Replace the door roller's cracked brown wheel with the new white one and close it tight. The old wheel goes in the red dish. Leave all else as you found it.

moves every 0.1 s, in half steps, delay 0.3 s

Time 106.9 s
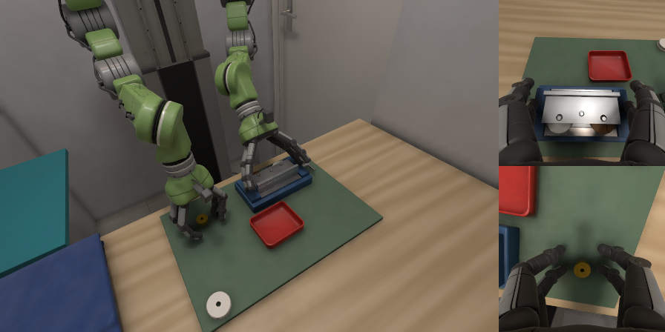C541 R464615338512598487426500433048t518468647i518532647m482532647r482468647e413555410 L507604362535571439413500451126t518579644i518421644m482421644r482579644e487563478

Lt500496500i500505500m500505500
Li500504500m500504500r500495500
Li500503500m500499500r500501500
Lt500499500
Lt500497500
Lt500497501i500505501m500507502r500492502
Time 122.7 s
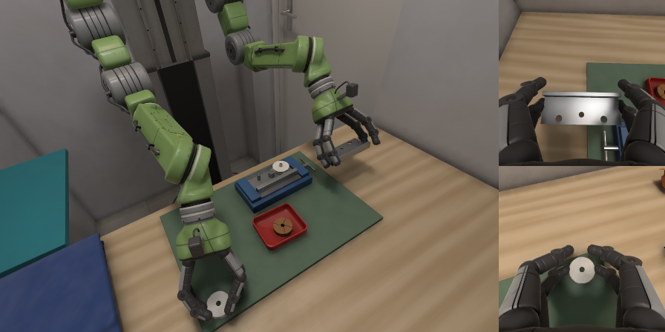C541 R475614292515570431402500479017t518482644i518515643m482527646r482473646e422557398 L552596368535571439413500451108t518562647i518438647m482436646r482564646e489562472

hold
R500486502502498500500
R500472504
R503456514500492500500
R507452531500486500500
R513450555500478500500
R522452578500474498500
R526458595500470498500
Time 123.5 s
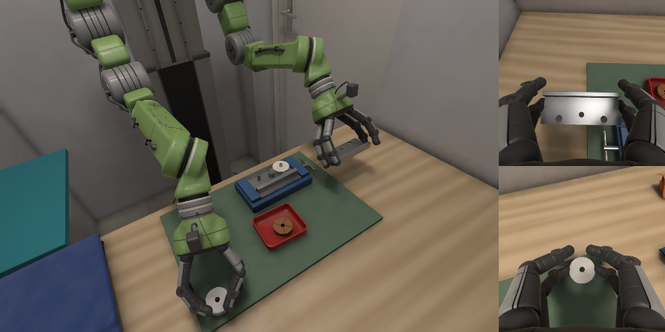C541 R476609293516571431403500476016t518482644i518514643m482527646r482473646e421557399 L552596368535571439413500451108t518562647i518438647m482436646r482564646e489562472

R530464601500468500500
R529470605500468500500
R531476605500468500500
R531482607500468500500
R531484607500468500500
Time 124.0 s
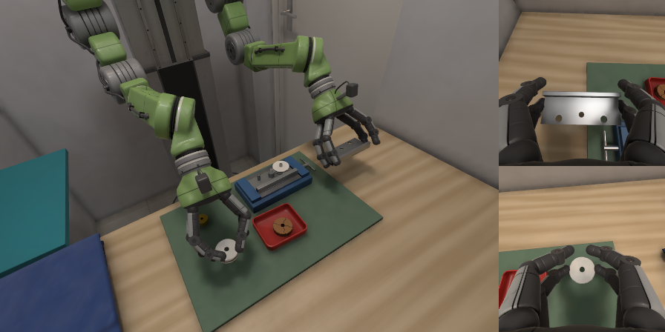C541 R482598313532571437411500455016t518482644i518514643m482527646r482473646e413558412 L552596368535571439413500451108t518562647i518438647m482436646r482564646e489562472

R533488609500468500500
R533492607502468500500
R531498605502468498500
R530502599502470498500
R523510580500476500500
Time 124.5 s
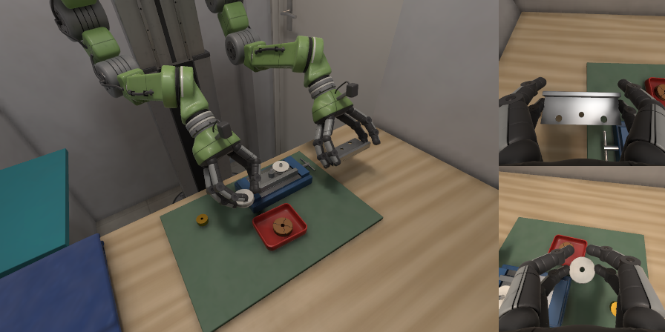C541 R490593340547571447426499432016t518482644i518514643m482527646r482473646e404559425 L552596368535571439413500451108t518562647i518438647m482436646r482564646e490562471

R517514558500482500500
R509522533500488500500
R503522516
R500514504
R498506502
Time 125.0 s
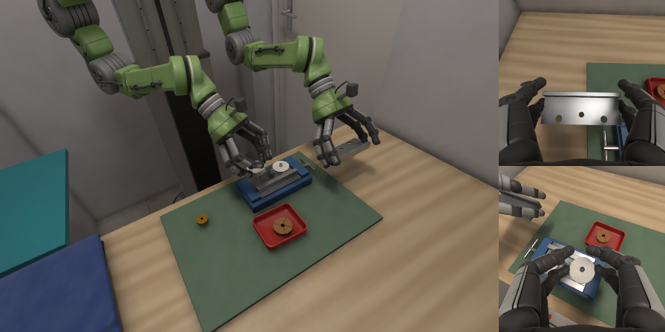C541 R497594362558571459443499418016t518482644i518514643m482527646r482473646e397559430 L552596368535571439413500451108t518562647i518438647m482436646r482564646e490562471

hold
hold
hold
R498508502502500498500
R498516504
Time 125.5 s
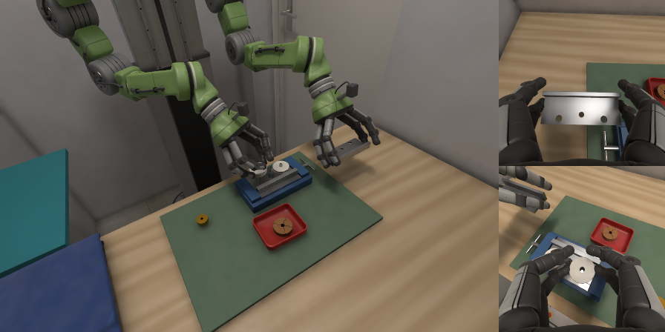C541 R498597364559571461445499416016t518482644i518514643m482527646r482473646e397559430 L552596368535571439413500451108t518562647i518438647m482436646r482564646e490562471

R498520504
R500518502e500512500
R500518502e502518500 Le500506498
R500516502m500486496e500520500 Le500502500
R500514502
R498514502r500513497
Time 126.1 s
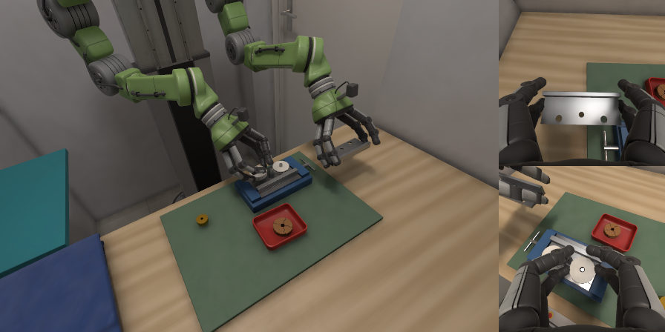C541 R498601364559571462445501416016t518482644i518514643m482527647r482473646e396560431 L552596368535571439413500451108t518562647i518438647m482436646r482564646e490562471

R498508502t500496501i500505501m500492498r500508498
Rt500488503i500515503m500502500r500498500
Rt500483502i500521503m500509500r500491500
Rt500486501i500518502m500511500r500490500
Rm500511500r500491500
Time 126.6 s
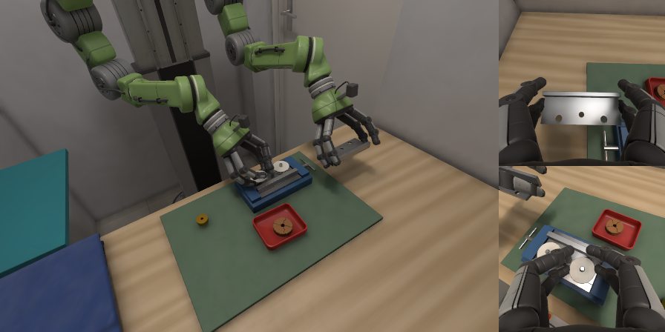C541 R498605364560571462445501416018t518481644i518515643m482527646r482473646e396563431 L552596368535571439413500451108t518562647i518438647m482436646r482564646e490562471

Rm500512500r500496500
Rm500512501
Rm500512501
Rm500512501
Rm500513501
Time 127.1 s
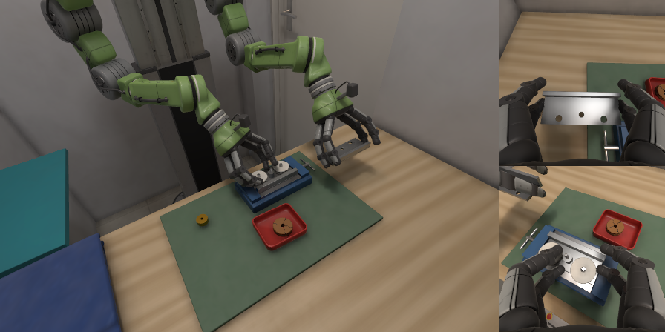C541 R498605364560571462446501416056t518464646i518536646m482532645r482463646e396563431 L552596368535571439413500451108t518562647i518438647m482436646r482564646e490562471

hold
Rm500513502
R496502500e500512500 Le500498500
R498492500
R498478500m500504501
R496462498500502500500m500499500
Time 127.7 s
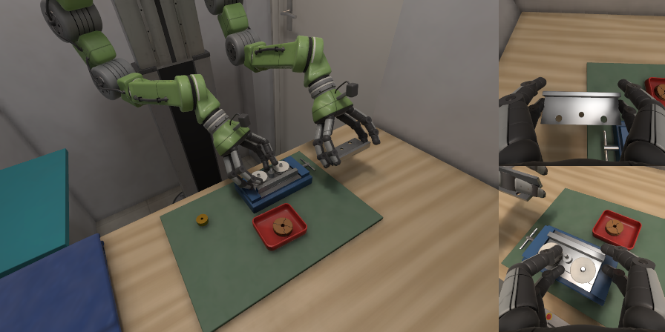C541 R498604364560570461445500416057t518463646i518536646m482541646r482463646e396563431 L552596368535571439413500451108t518562647i518438647m482436646r482564646e490562471

R488460495502506500500t500502500i500497500m500500499r500503500 L496496502
R471466482502514500500t500505500i500495500m500493499r500505500 L478494500
R451476466502520502500m500489499 L456492496498500498500
R430490452504528504500t500504500i500495500m500488500r500505500 L424490492
R415504441504534504500t500500501i500499500m500497500r500501500 L399488490
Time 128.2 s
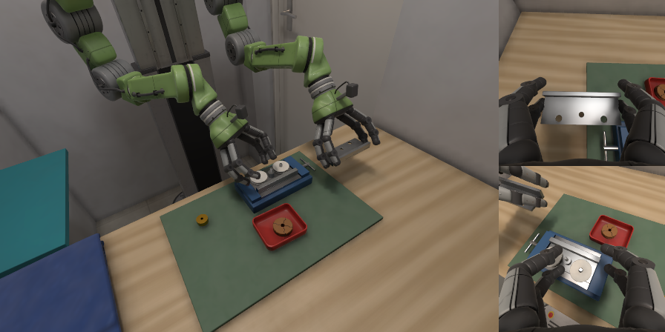C541 R496598363558571461443501418055t518464646i518535646m482544647r482464646e397564430 L551596368535571439413500451108t518562647i518438647m482436646r482564646e490562471

R409518436504538504500t500504500i500493499m500496500r500507499 L385488486498500498500
R409526436504536504500t500502500i500498500m500498500r500502500 L383490486
R417534441504534504500t500502500m500495500r500502500 L387496487498500500500
R428536448504532504500t500501500i500499500m500498500r500501500 L393502487498500500500
R449530462502524504500t500505499i500493499m500494499r500507499 L416512491498500500500
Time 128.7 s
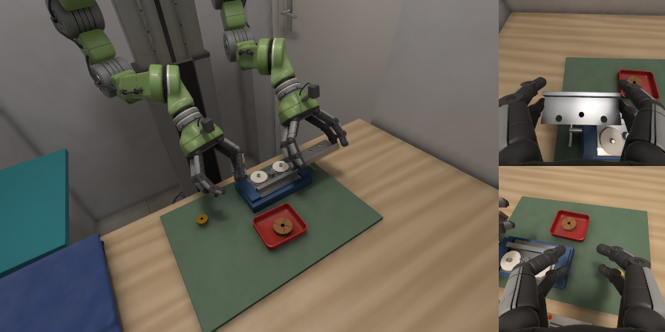C541 R477598349544574449423502436043t518470647i518529646m482534646r482471646e395563433 L529594365537569438413501450108t518562647i518438647m482436646r482564646e486562477

R468522477502516504500t500501500i500501500m500498500r500500501 L440520495
R485512491t500499500 L468526497
R494502498500504500500i500504501 L488526501
L498518502
R500498502
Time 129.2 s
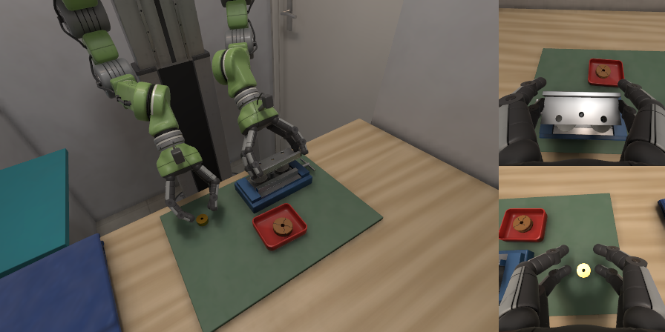C541 R463606338531577444412501453037t518473646i518526646m482529646r482474646e396564434 L507596362537568437414501450108t518562647i518438647m482436646r482564646e487562478

Rr500499499
hold
hold
L502504502498500500500
L502510502496502498500
L502514502
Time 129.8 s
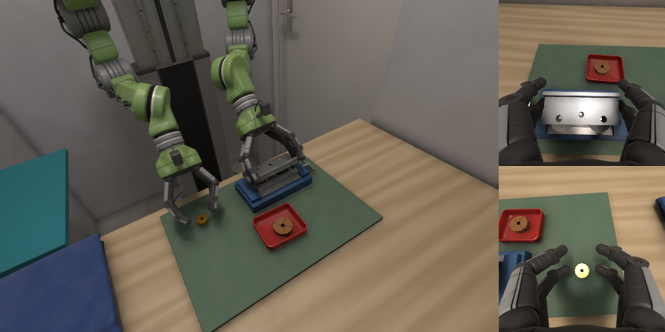C541 R462606338530577444411501454042t518471646i518529647m482529646r482471646e396564434 L507599362537568437413501450108t518562647i518438647m482436646r482564646e487563478

L500514502
L500514502
L500514502t500503500i500496500m500541502r500459502
L500508500t500509500i500491500m500535506r500465506
Lt500514499i500486499m500527508r500473508
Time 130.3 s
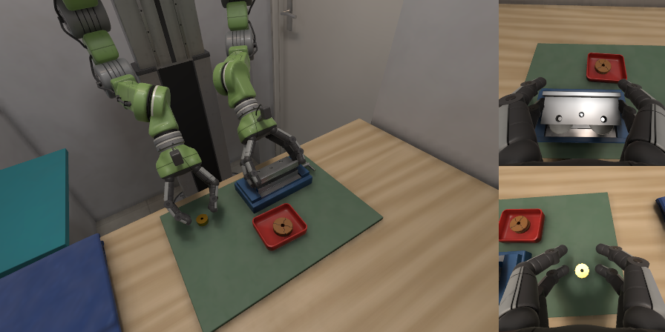C541 R462606338530577444411501454042t518471646i518529647m482529646r482471646e396564434 L507602362537567436413501451108t518562647i518438647m482436646r482564646e487563479

Lt500512496i500484495m500518506r500482506
Lt500511495m500515504r500485504
Lm500512503r500488503
Lm500509502r500492502
L500500500t500501500m500505501r500495501
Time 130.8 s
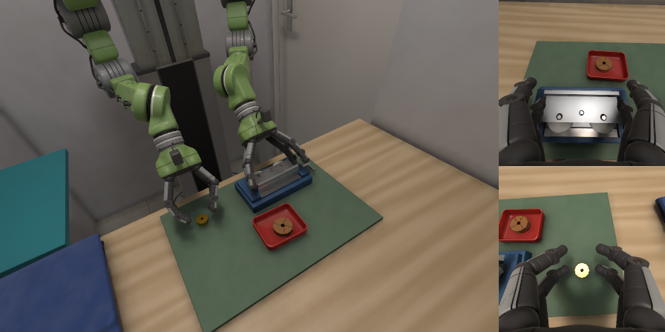C541 R462606338530577443411501454042t518471646i518529647m482529646r482471646e396564434 L507604362537567436413501451126t518577644i518422644m482434649r482566649e487563480

Lm500502500r500498500
Lm500499499r500501499
Lm500496498r500504498
Lm500494497r500506497
Lm500491496r500510496
Lm500489496r500511496
Lm500491496r500509496
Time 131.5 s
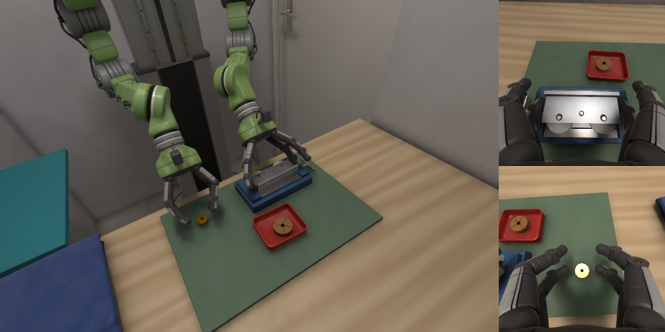C541 R462606338530577444411501454042t518471646i518529647m482529646r482471646e396564434 L507604362537567436413501451126t518582642i518418642m482432648r482568648e487563479

hold
hold
hold
Lm500499500
hold
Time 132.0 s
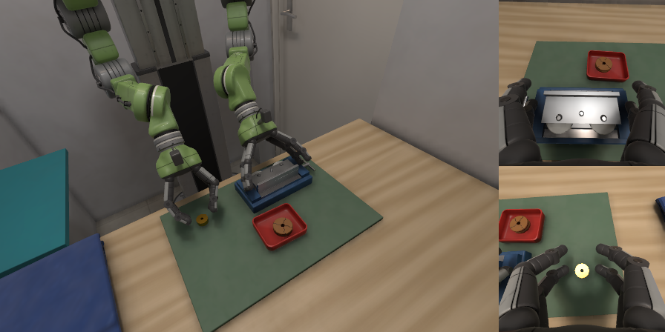C541 R462606338530577444411501454042t518471646i518529647m482529646r482471646e396564434 L507604362537567436413501451126t518582642i518418642m482420643r482581643e487563479

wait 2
R500504502500506502500
R502512504498510502500
R502520504498508502500
R500526502
R498528502500502500500
R498526502500500500500t500502500i500497500m500498500r500502500
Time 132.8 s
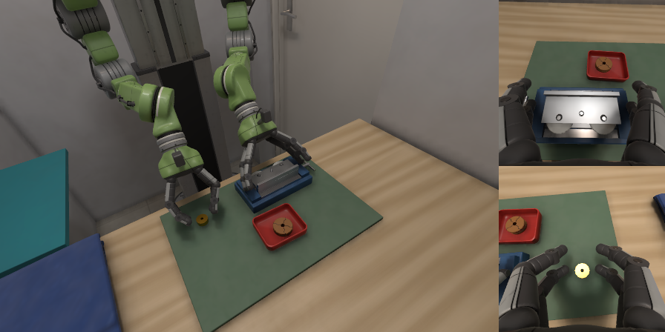C541 R462608338527577442409500458042t518471646i518529647m482529646r482471646e396564433 L507604362537567436413501451126t518582642i518418642m482418642r482582642e487563479

R500514502500494500500t500508500i500491500m500492500r500508500
R500504500500490500500t500511500i500488500m500488500r500511500
Rt500511500i500489500m500489500r500511500
R500500502498496500500t500505500i500494500m500495500r500504500
Rt501500500i500498499m500498499
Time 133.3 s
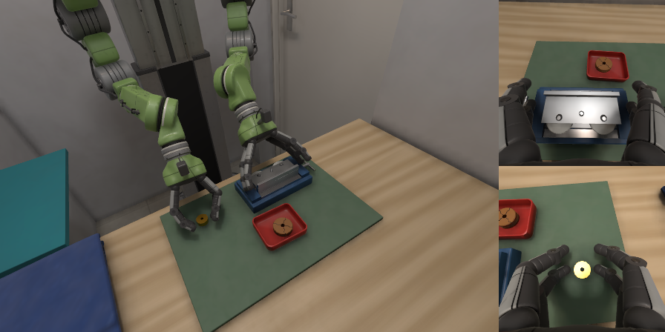C541 R462613338528577442410500456032t518476646i518524647m482525647r482475646e396565434 L507604362537567436413501451126t518582642i518418642m482418642r482582642e487563479

Rt500502499i500495498m500493498r500506498
Rt500506498i500490496m500488496r500512496
Rt500507497i500489496m500486495r500513495
Ri500493497
hold
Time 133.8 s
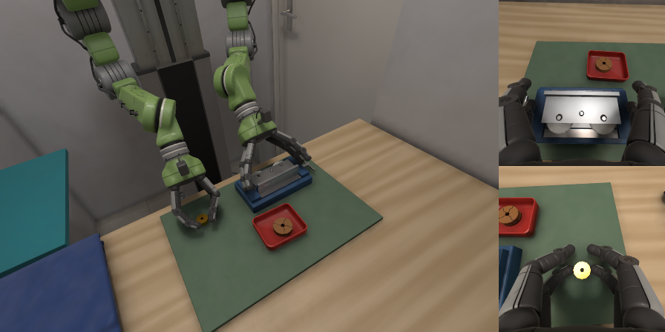C541 R462613338529576442411499454014t519484646i518514646m482520647r482480647e395565434 L507604362537567436413501451126t518582642i518418642m482418642r482582642e487563479

hold
L500486502
R500496502 L500470502
R500484502 L506458500
R502468502500498500500 L516456499
R509454509502492500500 L540454497500500502500
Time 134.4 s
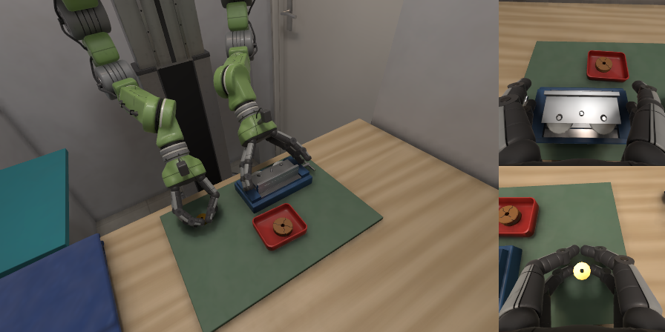C541 R463614338529576442411499454000t519490643i518506642m482519646r482480646e395565434 L507603362537567436413501451126t518582642i518418642m482418642r482582642e487563479

R523446518502486500500 L567456496502500502500
R546440530500482500500 L591462497
R567440542500478500500 L606468501502500500500
R582450553500476500500 L612478507
R590460558500474498500 L613482513
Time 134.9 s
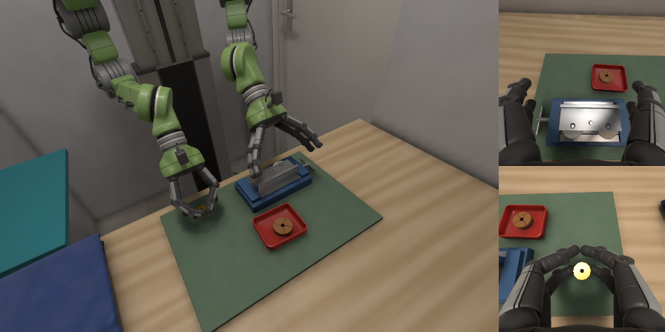C541 R465605340532577445414500449000t519490643i518506642m482519646r482480646e396564434 L515592361536568436413500451126t518582642i518418642m482418642r482582642e487561478

R591468560500474498500 L613488519502498500500
R593476562500472500500 L613488521
R593484560500474500500 L610492525502500500500
R588494557502474500500 L610494527502500500500
R570504546502480498500e521498488 L604496527e539500469
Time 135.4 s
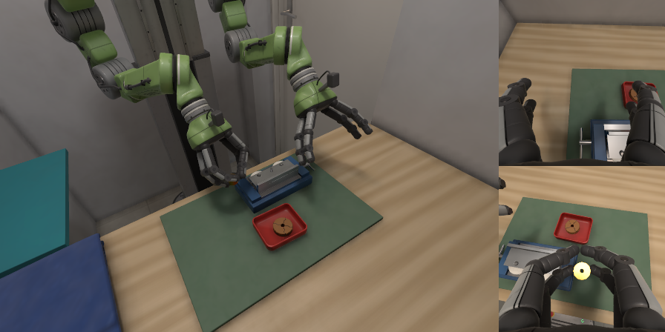C541 R485594353543576452426499433000t519490643i518506642m482519646r482480646e399562429 L543587363535569437413500451126t518582642i518418642m482418642r482582642e489560471

R549514534502484498500e512496495 L593496522502498500500e541500471
R525520518 L567498516
R509520509500494500500 L541496509
R500516502 L518498505
R496506502
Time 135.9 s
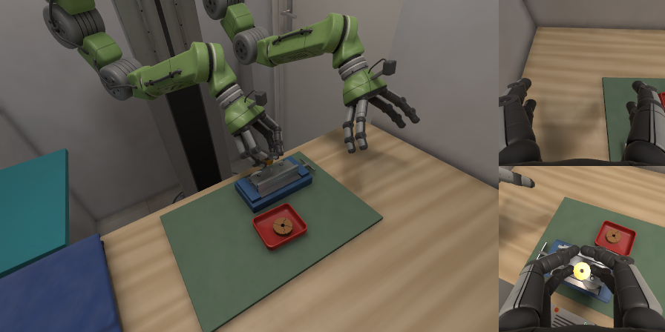C541 R506593365551577461440499420000t519490643i518506642m482519646r482480646e407561425 L571586369535570438413500451126t518582642i518418642m482418642r482582642e498560463

hold
hold
hold
hold
hold
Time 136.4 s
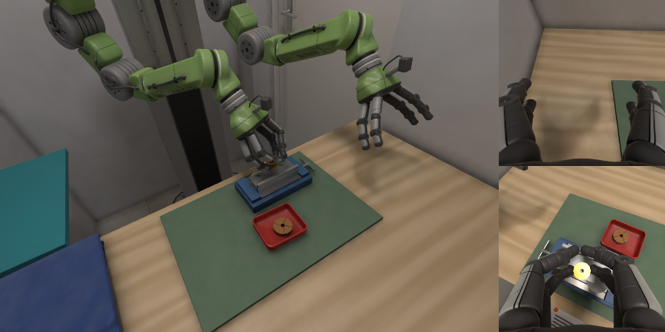C541 R507596366552577463442499418000t519490643i518506642m482519646r482480646e407562425 L577586370535570438413500451126t518582642i518418642m482418642r482582642e501559462

hold
L496498502
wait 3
R496504498500502498500
R496508496
R496510498
R498508500
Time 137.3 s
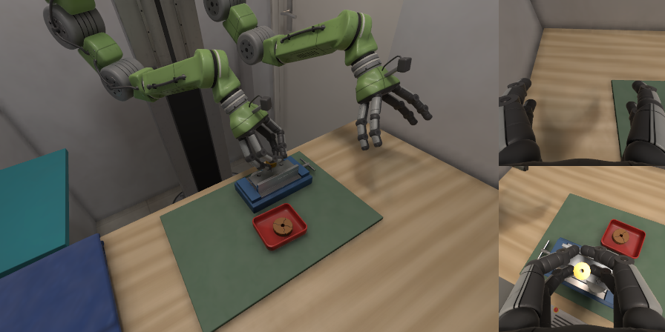C541 R507597366552577463442499418000t519490643i518506642m482519646r482480646e407562425 L576586370535570438413500451126t518582642i518418642m482418642r482582642e501559462

R498506500
R498506500
R498504500500508500500
R498500500500518500500
R496500500500530500500 L498498500
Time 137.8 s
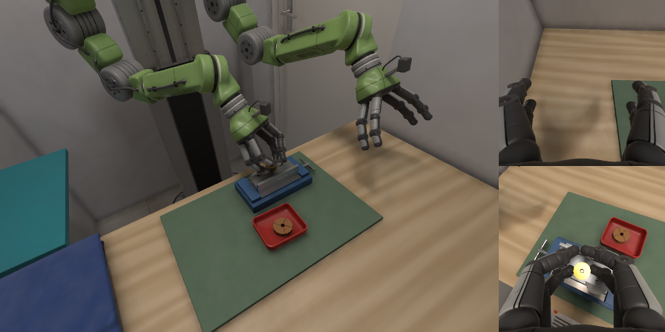C541 R507599366552576462442500419000t519490643i518506642m482519646r482480646e406562425 L576586370535570438413500451126t518582642i518418642m482418642r482582642e501559462

R496500500500540500500
R496500500500548500500
R496500500500550500500r500513496
R496500502500550500500
R496500502500550500500
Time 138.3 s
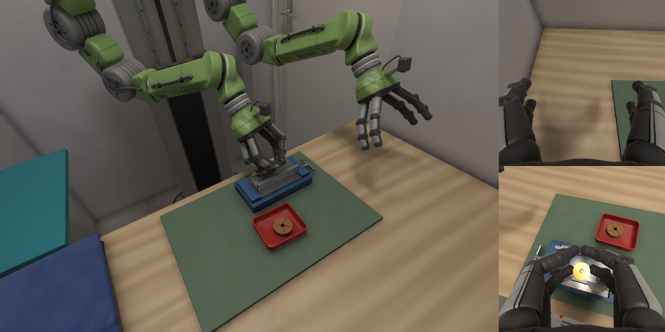C541 R506599365544577453427500432000t519490643i518506642m482518646r482480646e408562425 L576586370535570438413500451126t518582642i518418642m482418642r482582642e501559462

R496500500500550500500
R496500500500550500500
R496500502500548500500
R496500502500548500500
R496500500500550500500
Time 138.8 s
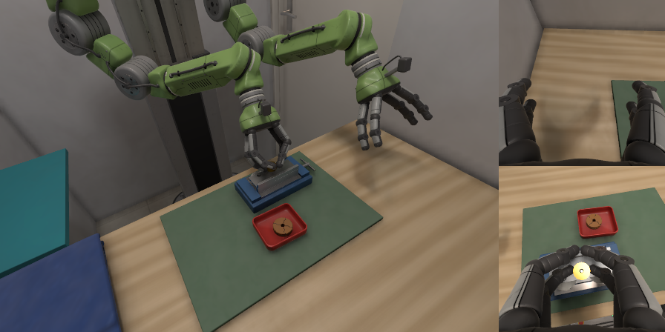C541 R505600364520577439405500469000t519490643i518506642m482518646r482480646e418561423 L576586370535570438413500451126t518582642i518418642m482418642r482582642e501559462

R496500502500550500500
R496498502500546500500
R496498502502540500500
R498500502502528500500
R498500502500518500500m500488496r500512496
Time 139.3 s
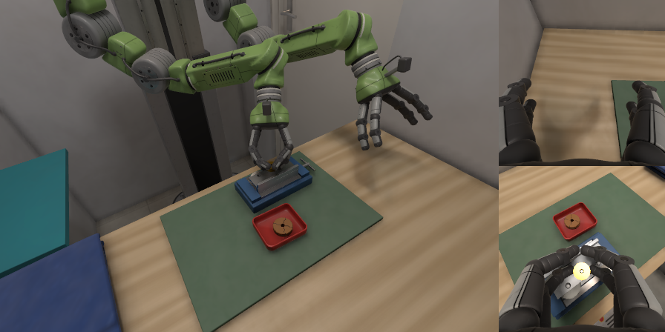C541 R503600364492576436401501513000t519490643i518506642m482518646r482480646e433556421 L576586370535570438413500451126t518582642i518418642m482418642r482582642e501559462

R498498502500510500500t500495502i500506502m500494498r500506498
Rt500485503i500518504m500505500r500496500
R498500500t500480503i500525504m500512500r500489501
Rt500484502m500513501r500488501
Ri500512501m500510500
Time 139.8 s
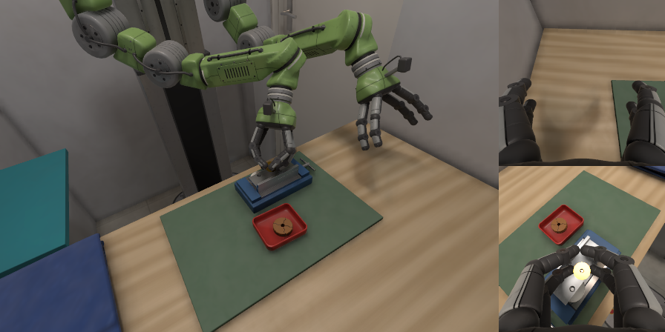C541 R503600365477577440406500535002t519489644i518507642m482519646r482480646e441552419 L576586370535570438413500451126t518582642i518418642m482418642r482582642e501559462

Rt500497500m500504500r500490501
Rr500490501
Rr500489501
Rr500488501
Rr500488501
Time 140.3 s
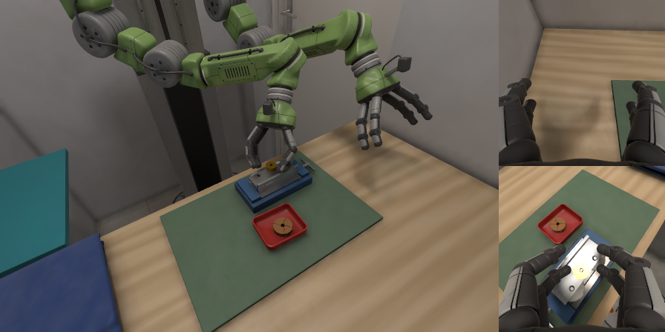C541 R503600365477577440407500536047t519468647i518531646m482532646r482474646e442552419 L576586370535570438413500451126t518582642i518418642m482418642r482582642e501559462

Rr500487501
Rr500487502
Rr500487502
Rr500487502
R500490498r500487502
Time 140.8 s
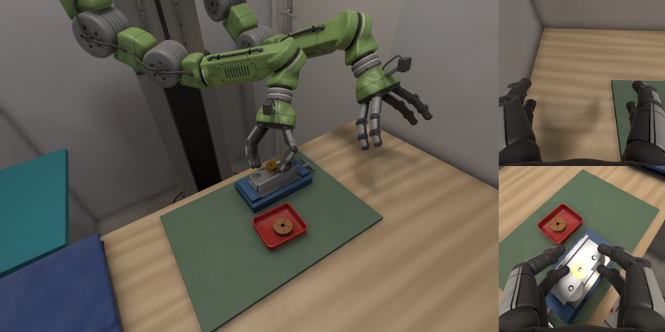C541 R503600365477577440407500535047t519468647i518532646m482532646r482471645e442552419 L576586370535570438413500451126t518582642i518418642m482418642r482582642e501559462

R500476500t500501500i500499500m500499500r500491502
R500472500502496500500t500505500i500495500m500493500r500502501
R498482502508488501500m500490500r500511500
R498490504516480501500t500505500i500495500m500495500r500513499
R498492504520472502500t500505500i500495500m500495500r500507499
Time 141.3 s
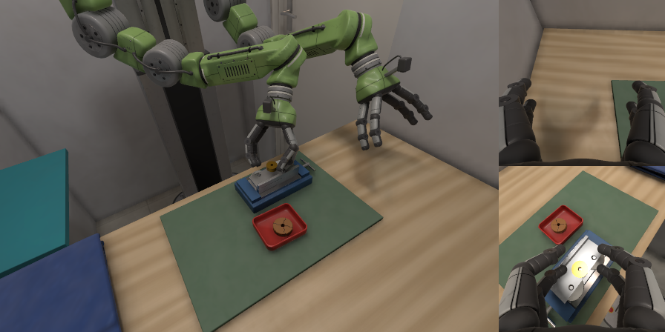C541 R503598365478577440406500535047t519468647i518532646m482532646r482466647e442552419 L576586370535570438413500451126t518582642i518418642m482418642r482582642e501559462

R496494502524468504500t500505500i500495500r500504499
R496496502526466504500t500502499i500497499m500497499r500504499
R498496500526466502500t500501500i500499500m500499500r500501500
R498498500526466502500t500502500i500498500m500498500r500502500
R498496500526466502500t500506499i500493499m500493499r500506499
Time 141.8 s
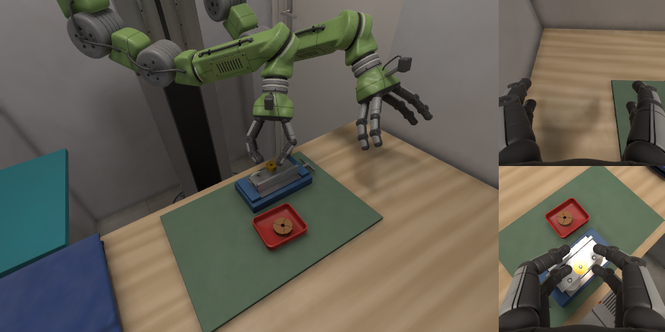C541 R503595366486584448402495517032t519476647i518524646m482523646r482476647e438552418 L576586370535570438413500451126t518582642i518418642m482418642r482582642e501559462

R498496502526466504500t499500500i500499500m500501500r500500501
R498496502526466504500t500499500m500502500r500499500
R498498502526466504500t500497501i500503501
R498498502526466502500
R498498502526466502500
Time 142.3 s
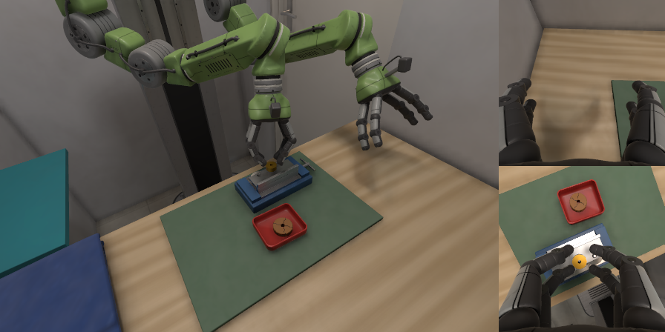C541 R504595366497594466402491485022t518481646i518519646m482518646r482481646e435550415 L576586370535570438413500451126t518582642i518418642m482418642r482582642e501559462

R500498500526468502500
R498498500524470502500
R498498502520474502500
R498498502516480501500
hold
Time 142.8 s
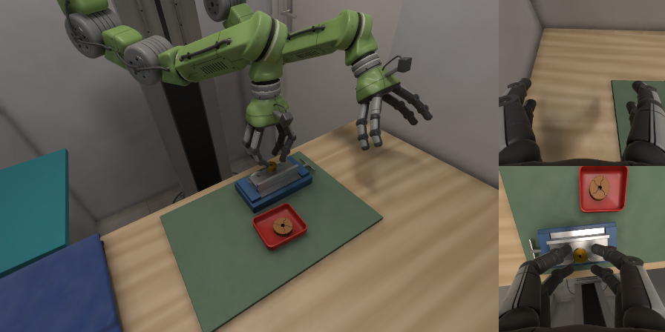C541 R504595367501599489411496454028t518478647i518522647m482522646r482478646e436546410 L576586370535570438413500451126t518582642i518418642m482418642r482582642e501559462

R498500502502496500500
R498500502
R498498502500500500500
hold
hold
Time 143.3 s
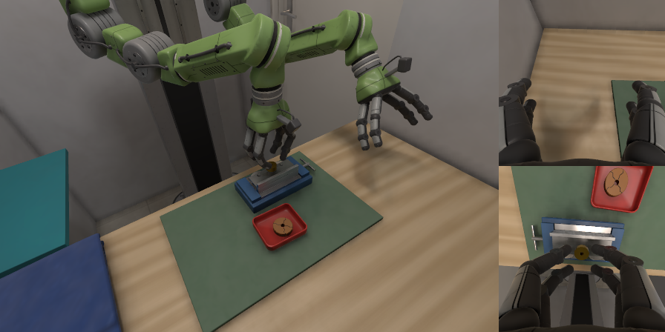C541 R504595368501600500419500442028t518478647i518522647m482522646r482478646e438544406 L576586370535570438413500451126t518582642i518418642m482418642r482582642e501559462

R498506502t500502500i500499500r500501500
R498512502500500502500t500506500i500495500m500496500r500504500
R496520502
R496522500500500500500t500505500i500495500r500504500
R498520500i500496500m500496500r500504500
R498514502t500503499i500497499m500498499r500503499
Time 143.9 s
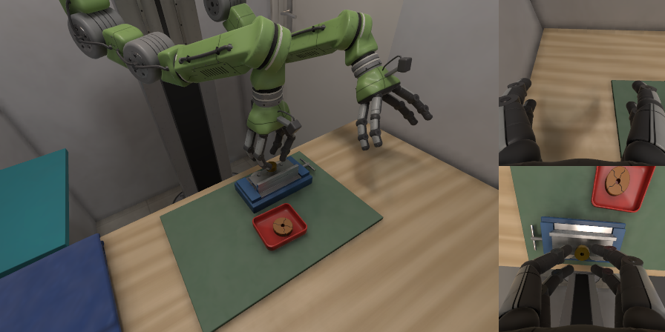C541 R504596368500600500419500442025t518480647i518521647m482521646r482479646e438544406 L576586370535570438413500451126t518582642i518418642m482418642r482582642e501559462

R498512502t500506498i500492497m500492498r500508498
R496510502t500505500i500495500m500497501r500504501
R498504500500502500500i500497501m500498501r500503501
R498502500500514500500t500497501i500504501m500498501r500503501
R496500502500554500500m500496500r500505500
